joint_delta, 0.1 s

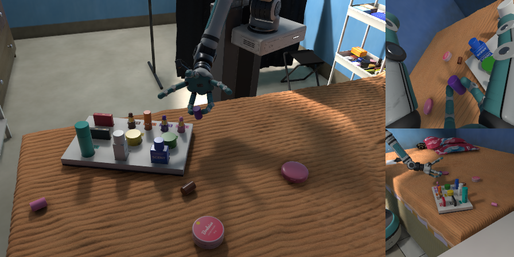R joints 72 38 105 -38 -43 -146, 391 -672 815, 67 -69 -27, -5 33 -94, 107, tips 0 -119 127, 112 -36 129, 19 27 146, -19 26 146, -111 -36 129. Torso joints 464. Base. Camera 1111 -1251 1398, -63 50 -59, 62 79 1

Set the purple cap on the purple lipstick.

R569549468462390443496t500499499i500500500m495499499r505500499l500500500 B500500500
